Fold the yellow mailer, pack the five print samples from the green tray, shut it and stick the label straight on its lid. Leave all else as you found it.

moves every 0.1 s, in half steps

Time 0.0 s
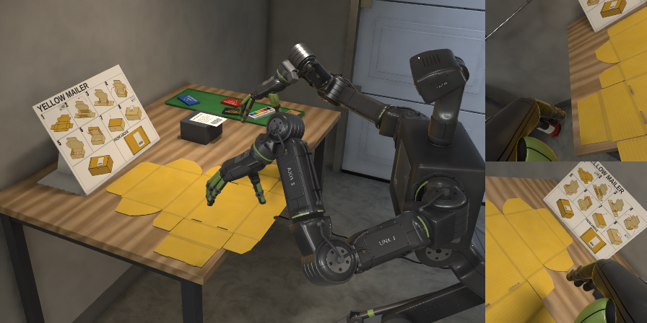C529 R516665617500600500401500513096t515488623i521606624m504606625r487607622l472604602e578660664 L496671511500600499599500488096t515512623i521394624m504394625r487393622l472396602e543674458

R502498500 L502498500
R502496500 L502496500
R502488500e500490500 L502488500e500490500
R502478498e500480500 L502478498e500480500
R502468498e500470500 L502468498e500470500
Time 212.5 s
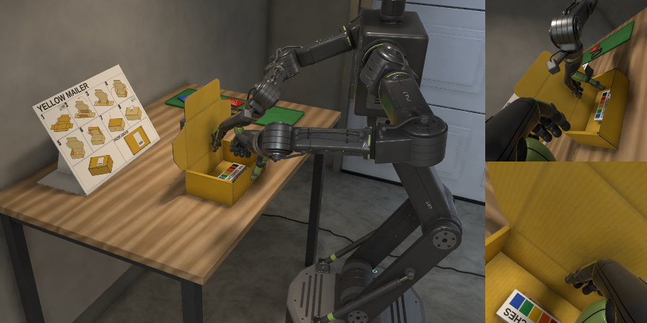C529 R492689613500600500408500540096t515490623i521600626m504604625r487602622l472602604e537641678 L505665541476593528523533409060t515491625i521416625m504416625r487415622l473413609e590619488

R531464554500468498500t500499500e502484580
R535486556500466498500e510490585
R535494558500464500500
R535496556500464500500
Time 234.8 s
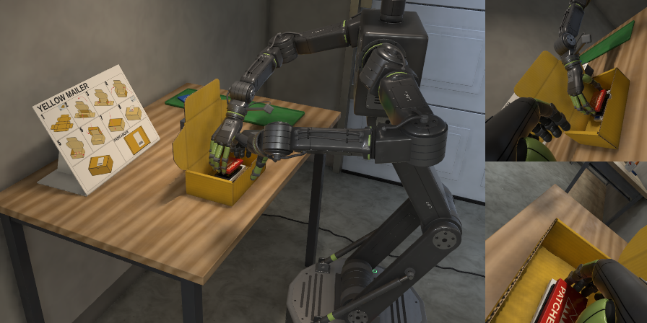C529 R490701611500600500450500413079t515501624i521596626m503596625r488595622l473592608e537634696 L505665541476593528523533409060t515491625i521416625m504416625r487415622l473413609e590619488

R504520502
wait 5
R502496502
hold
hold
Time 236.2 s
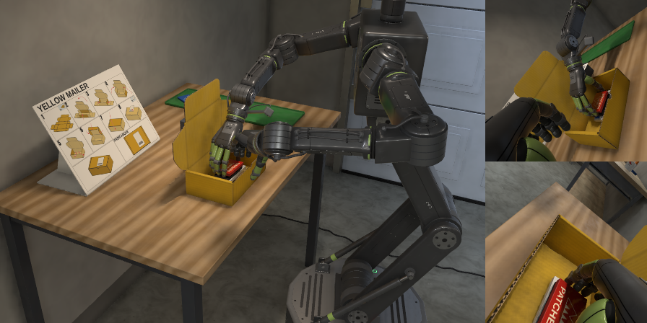C529 R490702611500600500450500413084t515499624i521598626m503597625r488597622l473592608e538636696 L505665541476593528523533409060t515491625i521416625m504416625r487415622l473413609e590619488

R504474504t500492500i500505500m500508500r500508500l500508496
R504450506t500492499i500505499r500506500l500507497
R507426512i500502500m501503501l499506497
R511414519500504500500t500499500l499506497
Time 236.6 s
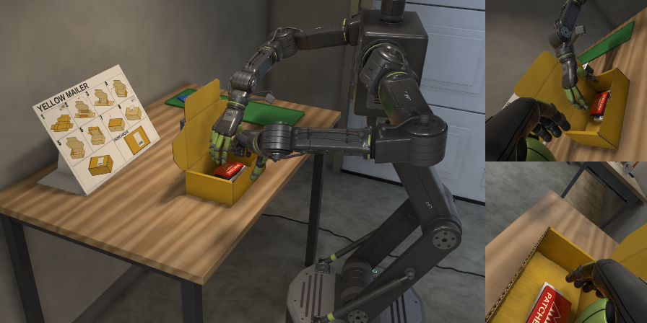C529 R491689612500600500449500414096t515491624i521603625m504604625r488604622l473598606e537631700 L505665541476593528523533409060t515491625i521416625m504416625r487415622l473413609e590619488

R524422539502510502500e504450542
R535436560504516502500
R542452572506522502500
R546462579506524502500
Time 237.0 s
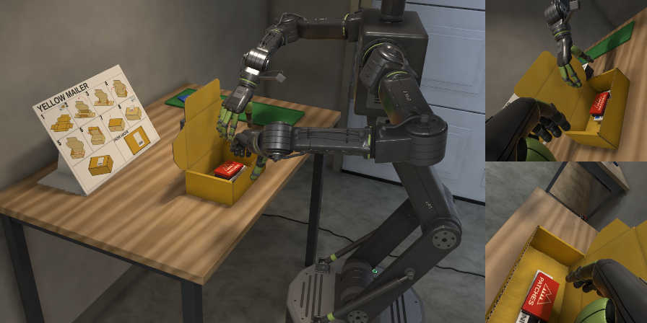C529 R499677626498600503438501421096t515491624i521603625m504603626r488604622l473601604e541621712 L505665541476593528523533409060t515491625i521416625m504416625r487415622l473413609e590619488

R548466581506526502500
R548466579506526502500
R550466579508524502500e541472556
R548466581508524502500e545472554
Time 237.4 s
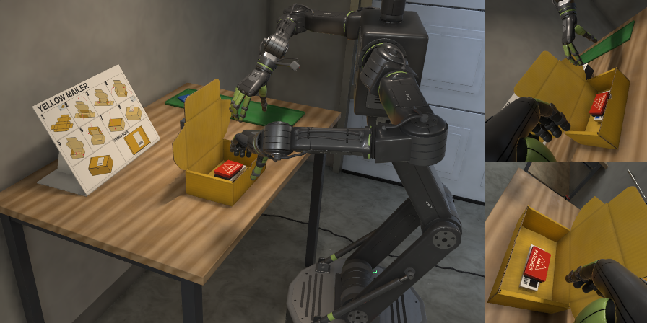C529 R509669643496600508424502435096t515491624i521603625m504603626r488604622l473601604e550617727 L505665541476593528523533409060t515491625i521416625m504416625r487415622l473413609e590619488

R542466582506524502500e551476553
R534464584506524502500e555474553
R521462587508524502500
R511462589508524502500
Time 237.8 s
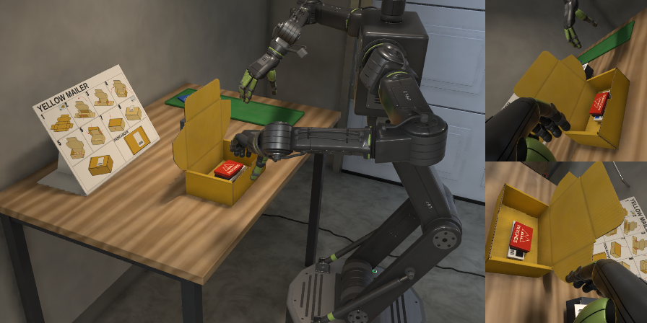C529 R516661662495599513413502450096t515491624i521602625m504603626r488604622l473601604e563611739 L505665541476593528523533409060t515491625i521416625m504416625r487415622l473413609e590619488

R497460590506522502500
R489462590506520502500
R485460589506520502500
R483460587506520502500
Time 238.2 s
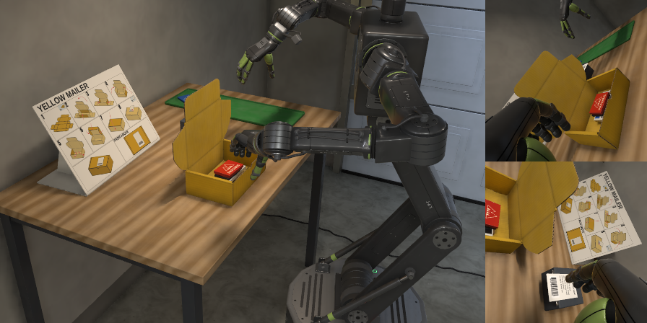C529 R513653681496598518407502465096t515491624i521602625m504603626r488604622l473601604e576608747 L505665541476593528523533409060t515491625i521416625m504416625r487415622l473413609e590619488

R481460587506520502500e545480518
R483460587506520502500
R483460587504520502500
R483460587504520502500
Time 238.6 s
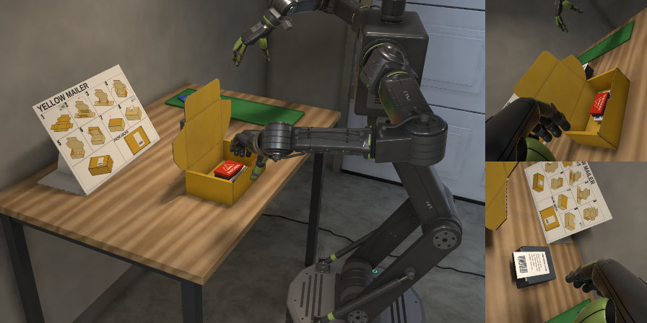C529 R509644701497598521402502479096t515491624i521602625m504603626r488604622l473601604e586605750 L505665541476593528523533409060t515491625i521416625m504416625r487415622l473413609e590619488

R483460587506520504500
R484460585506520504500
R486468569506516502500
R491476550504512502500
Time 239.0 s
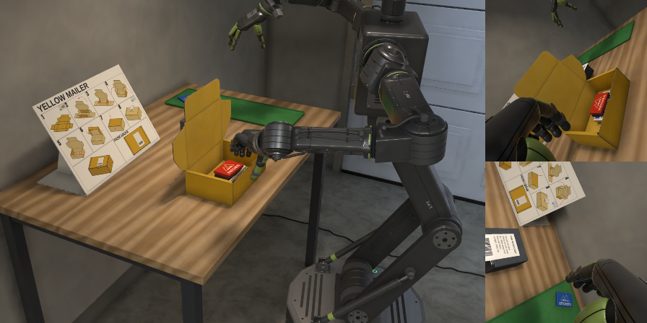C529 R506637717498597525400500492096t515491624i521603625m504603626r488604622l473601604e591604752 L505665541476593528523533409060t515491625i521416625m504416625r487415622l473413609e590619488

R497486528
hold
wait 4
R502500500
hold
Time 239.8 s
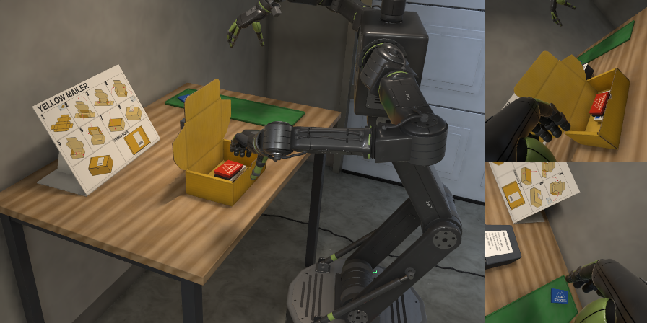C529 R505636719498597526400500494096t515491624i521602625m504603626r488604622l473601604e592604752 L505665541476593528523533409060t515491625i521416625m504416625r487415622l473413609e590619488

hold
hold
B500498504
R502498500 B499490517
B498480534
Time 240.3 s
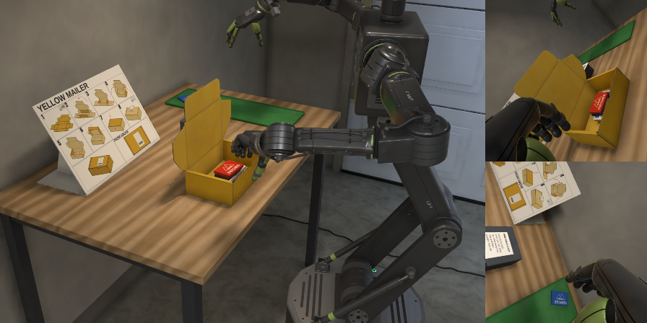C529 R503636718498597526400500492096t515491624i521602625m504603626r488604622l473601604e589604753 L506665540476593528525533409060t515491625i521416625m504416625r487415622l473413609e593619489

B497471549
B497466559
B497463563
B497464560
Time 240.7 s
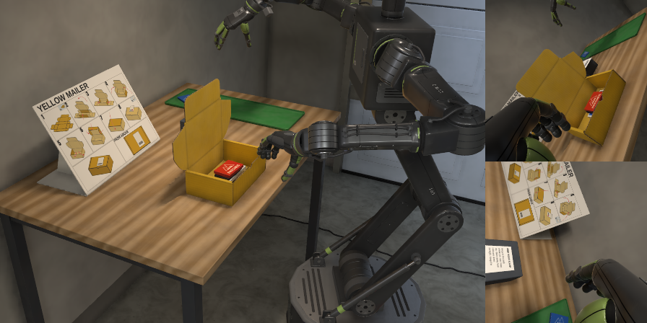C529 R492636714493597524403499475096t515491624i521603625m504603626r488604622l473601604e571604762 L525665539471593522540533415060t515491625i521416625m504416625r487415622l473413609e619619502

B498469552
B499477540
B499487523
hold
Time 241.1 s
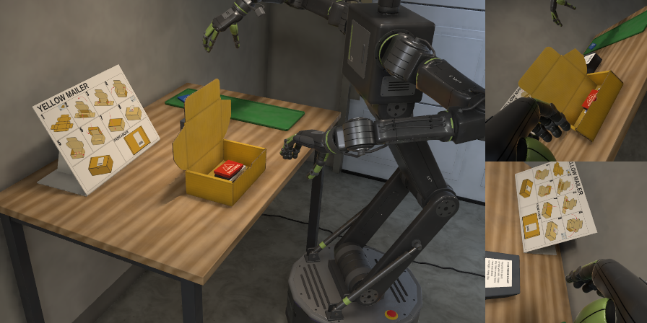C529 R483636709490597523407500463096t515491624i521603625m504603626r488604622l473601604e555604766 L538665540468593518550533420060t515491625i521416625m504416625r487415622l473413609e636619515

hold
hold
hold
hold
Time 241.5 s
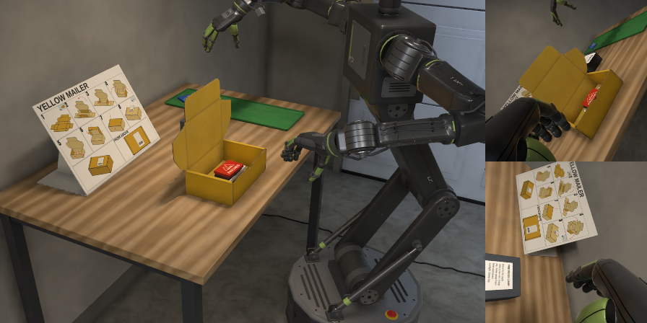C529 R484636707490597524407500463096t515491624i521602625m504603626r488604622l473601604e555604766 L538665538468593519550533420060t515491625i521416625m504416625r487415622l473413609e636619515

hold
hold
hold
hold
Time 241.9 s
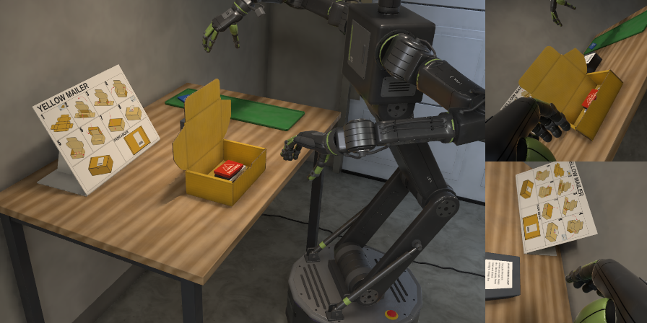C529 R483636708490597524407500463096t515491624i521602625m504603626r488604622l473601604e556604766 L538665539469593519550533420060t515491625i521416625m504416625r487415622l473413609e636619515

R502500500 L502500500
R502508502e500510500 L502508502e500510500
R502522502e500524500 L502520502e500524500
R502534502e500536500 L502532502e500538500
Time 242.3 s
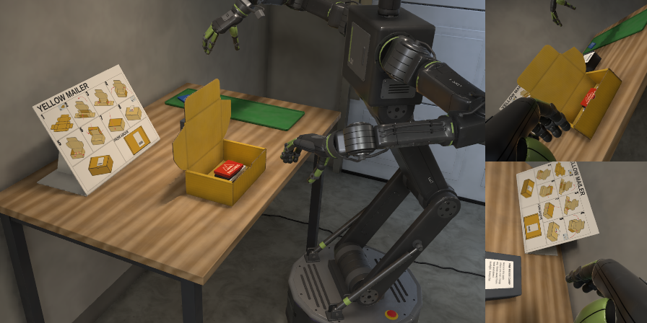C529 R483639708490597524407500463096t515491624i521603625m504603626r488604622l473601604e556606766 L538668539469593519550533420060t515491625i521416625m504416625r487415622l473413609e636621515

R502540500e500542500 L502542500e500542500
R502550500e500546500 L502550500e498542500
R502546500e502544502 L502546500e500540500
R502542502e502542500 L500542502e500540500
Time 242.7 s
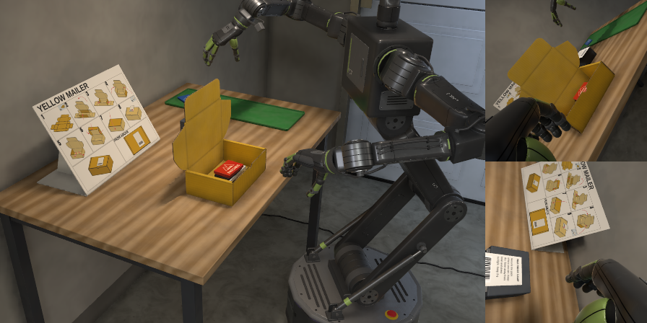C529 R484649708490597524407500463096t515491624i521603625m504603626r488604622l473601604e556616766 L538678538469593519550533420060t515491625i521416625m504416625r487415622l473413609e636630515

R502540502e500542500 L500540502e500544500
R502540502e500542500 L502538502e500542500
R502540502e500542500 L502538500e502540500
R502538502e500542500 L502540500e500542500
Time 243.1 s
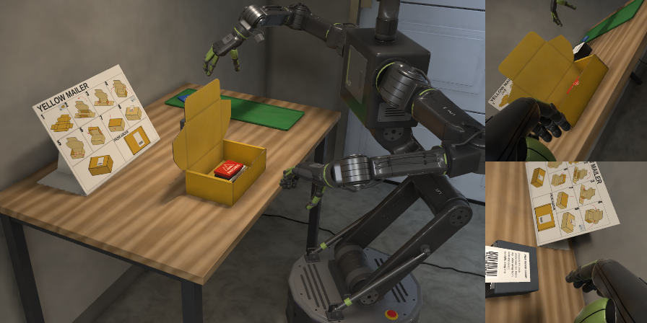C529 R484658708490597524407500463096t515491624i521602625m504603626r488604622l473601604e556625766 L538686539469593519550533420060t515491625i521416625m504416625r487415622l473413609e636640515

R500538500e500540500 L500538500e500542500
R500540500e500542500 L500538500e500542500
R500542500e500544500 L500542502e500544500
R500544502e500544500 L502544502e500544500
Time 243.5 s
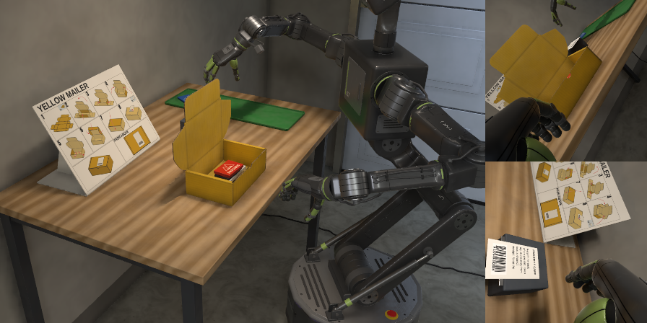C529 R484668708490597524407500463096t515491624i521603625m504603626r488604622l473601604e556635766 L538697539468593519550533420060t515491625i521416625m504416625r487415622l473413609e636649515

R500542502e500544500 L502542502e500544500
R502534502e500542500 L500534500e502546500
R502522500e498534500 L500522500e502540500
R500510500 L500510500
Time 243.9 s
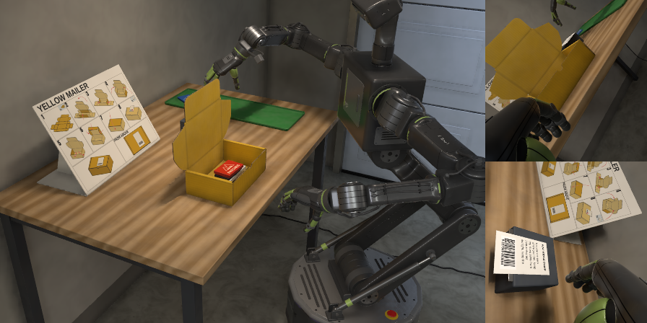C529 R484676708490597524407499463096t515491624i521602625m504603626r488604622l473601604e556644766 L538705539468593519550533420060t515491625i521416625m504416625r487415622l473413609e636659515

hold
hold
L500500502
hold
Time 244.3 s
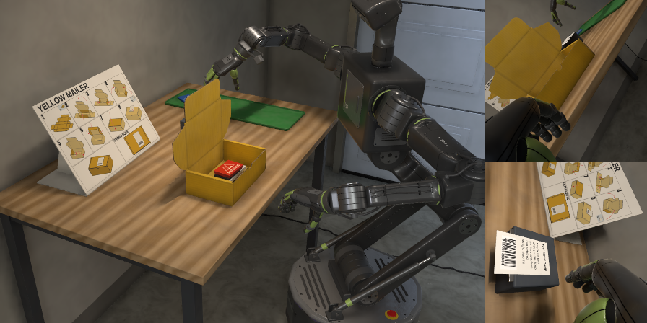C529 R484676708490597524407499463096t515491624i521603625m504603626r488604622l473601604e555644766 L538705539468593519550533420060t515491625i521416625m504416625r487415622l473413609e636659515

R500500502t500502500i500499500m500498500r500499500l500497501
R493504518500498500500t500512500i500489500m500489500r500489500l500495502
R484508539500496500500t500512500i500488500m500489500l500495502
R473510561500494500500t500505500i500496500m500501500r500495500l499500500
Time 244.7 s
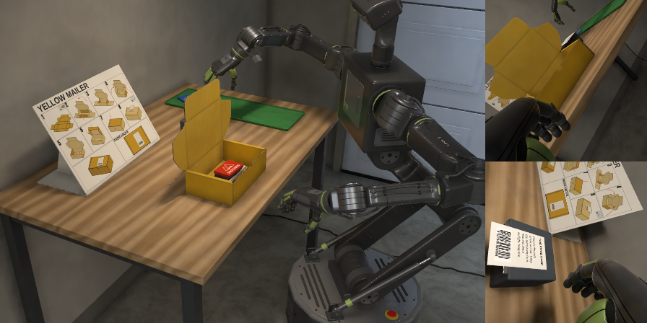C529 R482677712490597524407500462078t515501625i521592626m504594626r488595622l473593608e557645767 L538705539468593519550533420060t515491625i521416625m504416625r487415622l473413609e636659515

R466512576500494500500t500506500i500498500m500498500r499496500l499499500
R464514582500492500500t500501500i500501500m500500499
R462514584500492500500t500508500i500496500m500496500
R462516582500492500500t500513500i500493500m500496500
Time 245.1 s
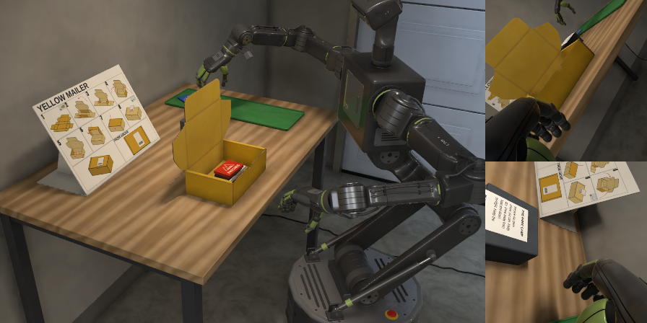C529 R473680732489597523410500456070t515507625i521590626m504594625r487591622l473588609e562647770 L538705539468593519550533420060t515491625i521416625m504416625r487415622l473413609e636659515

R462514582500492500500t500499500i500500499m500499500
R464514582500492500500i500501500m500497500
R464514582500492500500
R462514582500492500500
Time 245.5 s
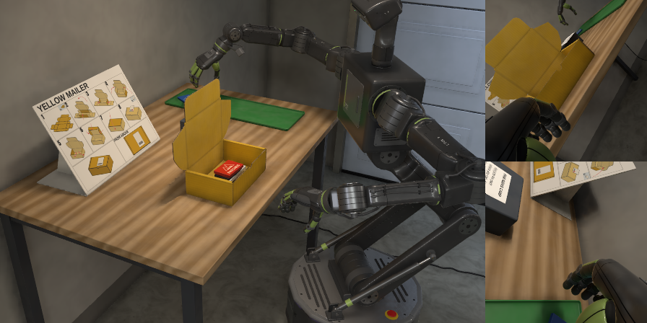C529 R465684750488597522413500451070t515505625i521590626m504590625r487591622l473588609e562649770 L538705539468593519550533420060t515491625i521416625m504416625r487415622l473413609e636659515

R462514580500492502500e483498489
R464514580502492502500e473494487
R464512580502492500500
R468510568502494500500
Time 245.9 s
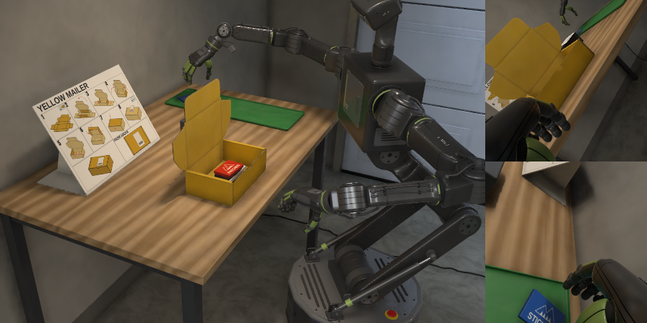C529 R457687768486597521416500446071t515504625i521590626m504590625r487591622l473588609e556648766 L538705539468593519550533420060t515491625i521416625m504416625r487415622l473413609e636659515

R475508553502496500500
R486504531
R495500512
hold
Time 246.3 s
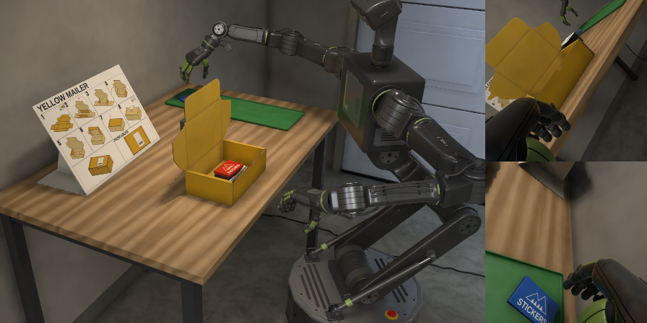C529 R454688774486597521417500445071t515504625i521590626m504590625r487591622l473588609e551649763 L538705539468593519550533420060t515491625i521416625m504416625r487415622l473413609e636659515

R502498500
hold
R494518496
R483542487
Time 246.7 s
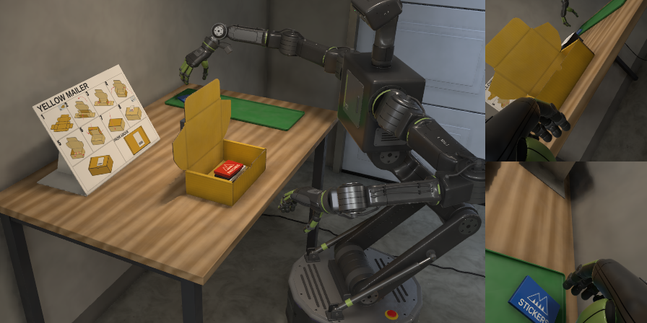C529 R453691773486597522417500445071t515504625i521590626m504590625r487591622l473588609e551649763 L538705539468593519550533420060t515491625i521416625m504416625r487415622l473413609e636659515

R473558483
R471568480500502502500
R477562489
R486546499
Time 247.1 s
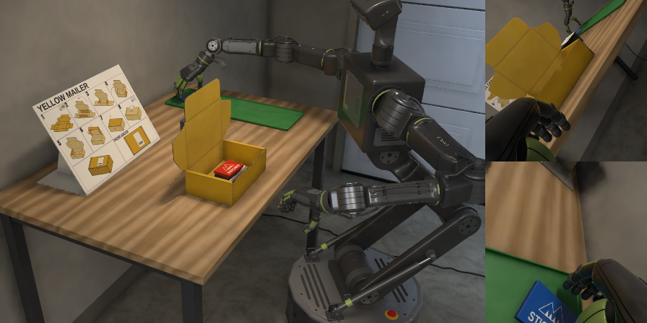C529 R447705770486597522416500445071t515504625i521590626m504590625r487591622l473588609e545655759 L538705539469593519550533420060t515491625i521416625m504416625r487415622l473413609e636659515

R494536504500500500500
R496534506
R498522506
hold
